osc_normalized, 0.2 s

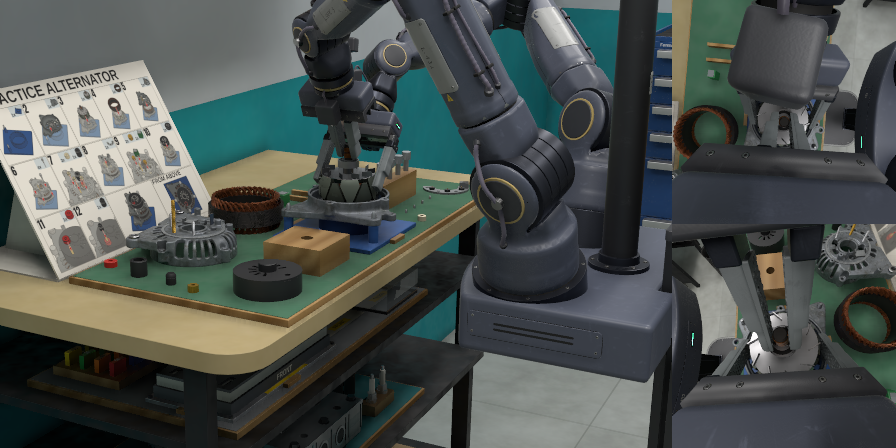R 422 3 102, -1 64 -77, 100 1 0, 97. L 422 6 153, 0 -42 -91, -100 -1 0, 14. Base. Camera -387 1596 547, 44 -85 -28, -89 -46 1

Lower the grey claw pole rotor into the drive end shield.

[-0.003, 0.002, -0.008, 0.001, 0.004, 0.001, -1.00, -0.001, -0.003, -0.008, 0.004, 0.000, 0.000, 0.37, 0.000, 0.000, 0.000]
